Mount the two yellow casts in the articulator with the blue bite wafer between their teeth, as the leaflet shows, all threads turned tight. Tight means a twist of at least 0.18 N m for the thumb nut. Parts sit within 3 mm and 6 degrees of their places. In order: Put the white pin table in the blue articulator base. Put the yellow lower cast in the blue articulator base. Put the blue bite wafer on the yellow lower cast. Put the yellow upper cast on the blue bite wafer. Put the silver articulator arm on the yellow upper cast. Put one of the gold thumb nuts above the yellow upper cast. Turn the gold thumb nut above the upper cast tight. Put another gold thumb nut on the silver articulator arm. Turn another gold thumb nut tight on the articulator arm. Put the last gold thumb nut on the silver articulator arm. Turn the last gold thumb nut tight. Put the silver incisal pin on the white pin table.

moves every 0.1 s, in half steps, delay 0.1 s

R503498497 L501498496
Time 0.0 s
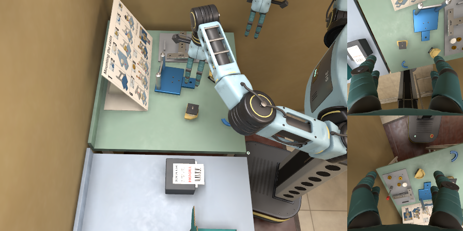C561 R583713472500600500471500404111t519434631i519566631m481566631r481434631e654641497 L523706410500600500529500596111t519566631i519434631m481434631r481566631e552661340

R503494497 L501494496
R501480496e496480499 L503480497e499484502
R501462498e496462499 L503462497e499464502
R501444498e496448499 L503444497e501448502
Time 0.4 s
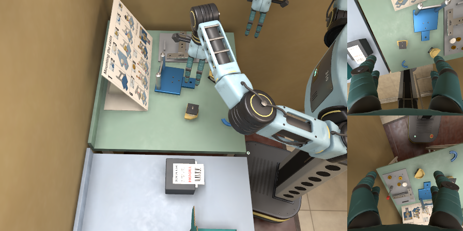C561 R583711472500600500471500404111t519434631i519566631m481566631r481434631e654639497 L523703411500600500529500596111t519566631i519434631m481434631r481566631e552659340

R503438497e498446499 L501438496e501446504
R503440497e498446499 L501440496e501446504
R503442497e496446499 L501444496e501448504
R501452498e496448499 L502452499e499450502
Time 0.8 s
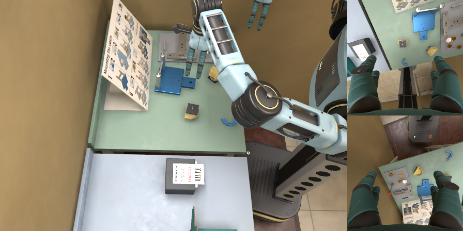C561 R583700472500600500471500404111t519434631i519566631m481566631r481434631e654629497 L523692410500600500529500596111t519566631i519434631m481434631r481566631e552649340

R501466498e494454500 L502466499e498460499
Re493472502
L501496496
hold
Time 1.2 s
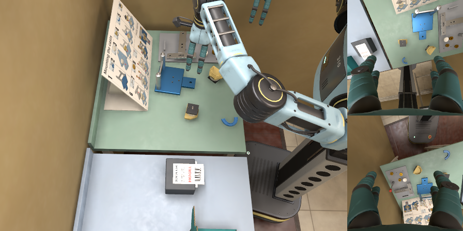C561 R583696472500600500471500404111t519434631i519566631m481566631r481434631e654624497 L523688411500600500529500596111t519566631i519434631m481434631r481566631e552644340

hold
hold
hold
B500500503
B500500511
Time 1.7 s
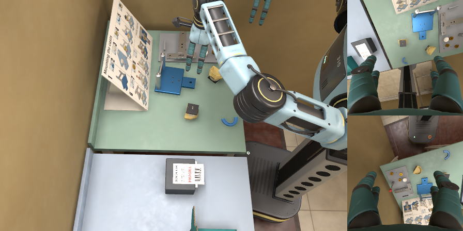C561 R583696472500600500471500404111t519434631i519566631m481566631r481434631e653624497 L523688410500600500529500596111t519566631i519434631m481434631r481566631e552644340

B500500523
B499500535
B499500546
B499500556
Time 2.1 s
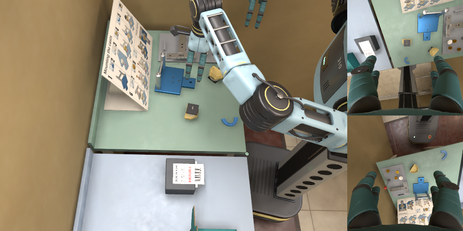C561 R575696465500600500481500402111t519434631i519566631m481566631r481434631e643624497 L521688398500600500519500598111t519566631i519434631m481434631r481566631e556644330

B499500564
R503498497 B499499571
B499499576
B498500579
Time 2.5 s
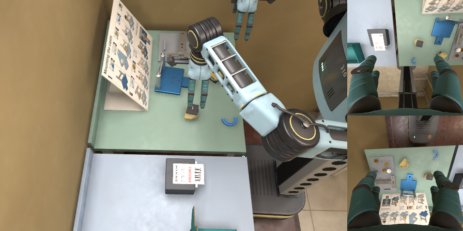C561 R562696451500600500498500400111t519434631i519566631m481566631r481434631e626624495 L521688375500600500502500600111t519566631i519434631m481434631r481566631e565644317

B498500579
B499500578
B499499575
B499500571
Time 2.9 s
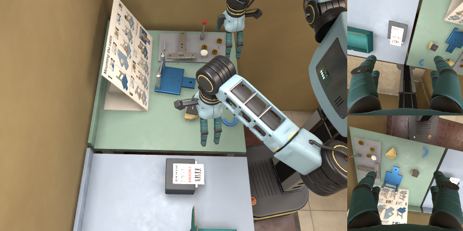C561 R549696428500600500521500402111t519434631i519566631m481566631r481434631e601624486 L526688345500600500479500598111t519566631i519434631m481434631r481566631e583644299

B499500564
B499500555
B499500546
B499500535
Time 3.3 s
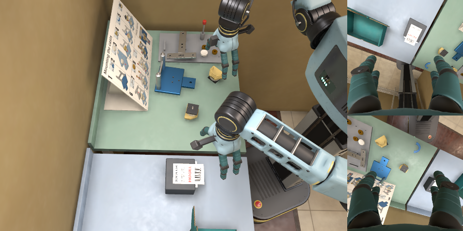C561 R542696407500600500540500408111t519434631i519566631m481566631r481434631e579624472 L536688322500600500460500592111t519566631i519434631m481434631r481566631e603644286

B500500523
B500500510
hold
hold
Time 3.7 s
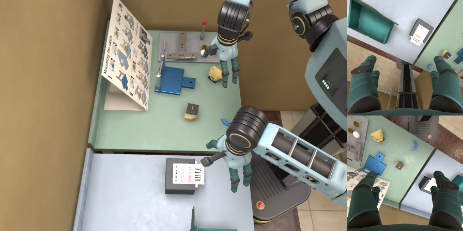C561 R541696403500600500544500410111t519434631i519566631m481566631r481434631e575624469 L539688317500600500456500590111t519566631i519434631m481434631r481566631e607644284

hold
hold
hold
R504516520500504500500t500503500i500497500m500497500r500503500
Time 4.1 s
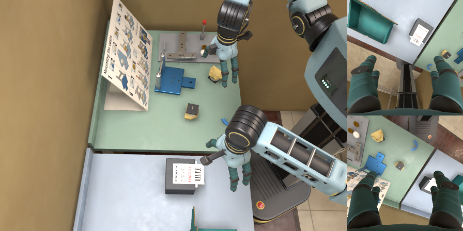C561 R541696403500600500544500410111t519434631i519566631m481566631r481434631e576624469 L539688317500600500456500590111t519566631i519434631m481434631r481566631e607644284

R503536547500510500500t500512500i500488500m500488500r500512500
R502562582500516500500
R503578606500520500500t500511500i500489500m500489500r500511500e542556567
R506590619502522501500t500511499i500490499m500490499r500510499e557536555
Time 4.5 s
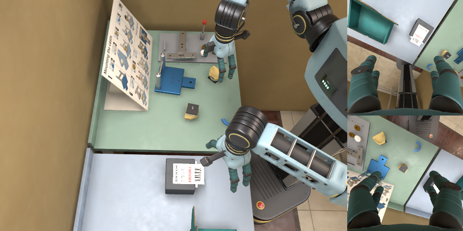C561 R541703412500600499538499407094t519445631i519556632m481556632r481444632e578629475 L539688317500600500456500590111t519566631i519434631m481434631r481566631e607644284

R506594623502522501500t500511500i500489500m500489500r500511500e563504534
R506596625504522501500t500511500i500489500m500489500r500511500
R506596625504524501500t500512500i500488500m500488500r500512500
R505596627504524501500t500512500i500489500m500489500r500511500
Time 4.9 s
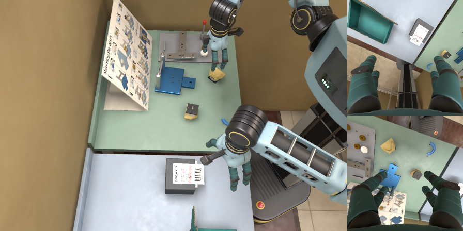C561 R541720433501600499526499403070t519458631i519544631m481544631r481456631e588632483 L539688317500600500456500590111t519566631i519434631m481434631r481566631e607644284

R504596631502524501500t500512500i500489500m500489500r500511500
R504596631502524501500t500512500i500488500m500488500r500512500
R504598631504524501500t500505500i500488500m500488500r500512500
R504598631504522501500t500505500i500495500m500495500r500505500
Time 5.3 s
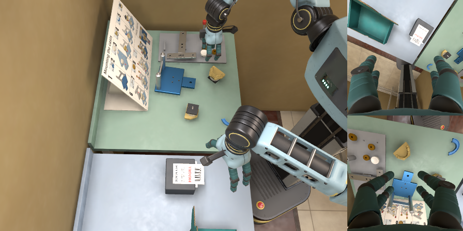C561 R541737455501600498511498401043t519472631i519532631m481532631r481469631e592631484 L539688317500600500456500590111t519566631i519434631m481434631r481566631e607644284

R505598627504520501500t500503500i500494500m500494500r500506500
R503596620503520503500t500507499i500492498m500492498r500508498
R504592610503518503500t500501499i500498499m500498499r500502499
R504578583504518501500t500499500i500499500m500499500r500501500
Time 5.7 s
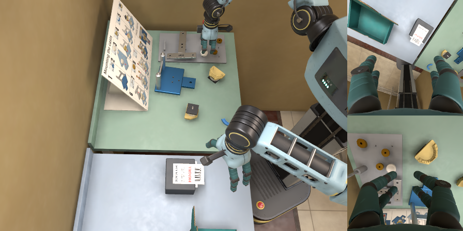C561 R541755476500600499499499400030t519477631i519523631m481523631r481477631e588638486 L539688317500600500456500590111t519566631i519434631m481434631r481566631e607644284

R504558556504514501500t500498501
R504534528
R503514511
hold
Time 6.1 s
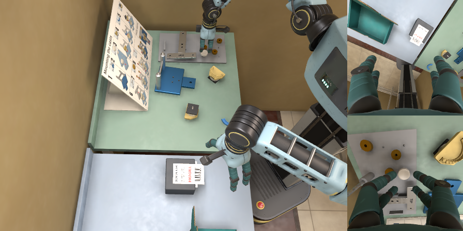C561 R541765485500600500492500400032t519476632i519524631m481524631r481476631e585646488 L538688317500600500456500590111t519566631i519434631m481434631r481566631e607644284

hold
hold
hold
hold
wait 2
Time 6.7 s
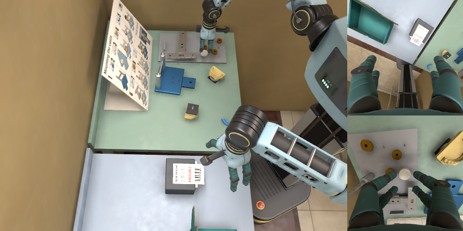C561 R541765486500600500492500400032t519476632i519524631m481524631r481476631e585646488 L539688317500600500456500590111t519566631i519434631m481434631r481566631e607644284

hold
hold
R504496499
hold
R505496497
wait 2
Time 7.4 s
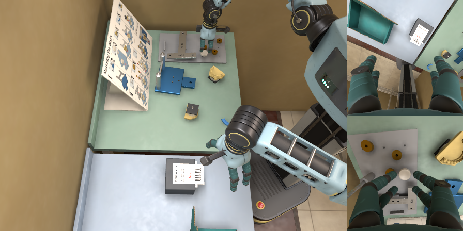C561 R541764485500600500492500400032t519476632i519524631m481524631r481476631e585646487 L539688317500600500456500590111t519566631i519434631m481434631r481566631e607644284

hold
R502524501
R502548501
R502562501
R502556501
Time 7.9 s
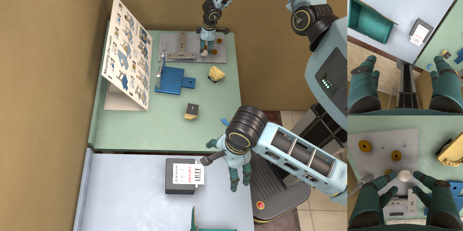C561 R541769485500600500492500400032t519476632i519524631m481524631r481476631e582651488 L539688317500600500456500590111t519566631i519434631m481434631r481566631e607644284

R502536499500500500500
R502516499
R502502499
hold
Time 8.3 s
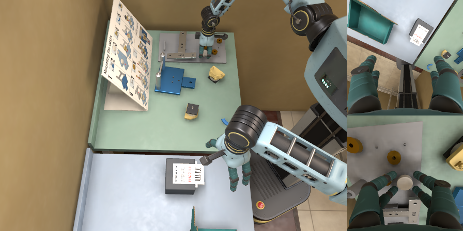C561 R541776486500600500492500400032t519476632i519524631m481524631r481476631e581655488 L538688317500600500456500590111t519566631i519434631m481434631r481566631e607644284

hold
Rt500506500i500495500m500495500r500505500
hold
Rt500506500i500495500m500495500r500505500
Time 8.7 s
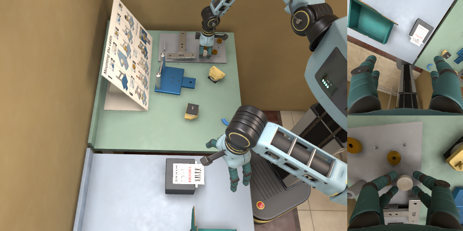C561 R541776486500600500492500400025t519480632i519521631m481521631r481479631e581655488 L539688317500600500456500590111t519566631i519434631m481434631r481566631e607644284

Rt500506500i500495500m500495500r500505500
Rt500506500i500495500m500495500r500505500
Rt500506500i500495500m500495500r500505500
Rt500506500i500495500m500495500r500505500
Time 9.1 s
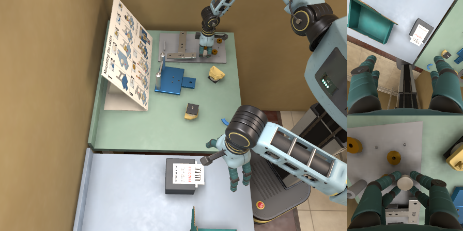C561 R541776486500600500492500400014t519486632i519517631m481517631r481483631e581655488 L539688317500600500456500590111t519566631i519434631m481434631r481566631e607644284

Rt500502500i500495500m500499500r500501500
Ri500494500
Rt500500499i500494500r500500499
Ri500493499
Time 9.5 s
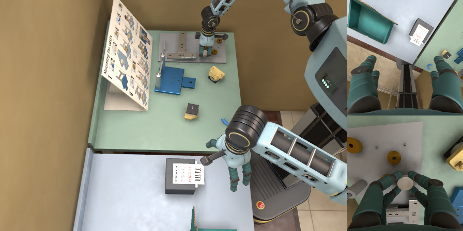C561 R541775486500600500492500400009t519487632i519513632m481516632r481484632e581655488 L539688317500600500456500590111t519566631i519434631m481434631r481566631e607644284

R502500499i500493499
Rt500504499i500495498m500496499r500504499
Rt500508497i500491496m500490497r500511497
Rt500512496i500485493m500484494r500517494
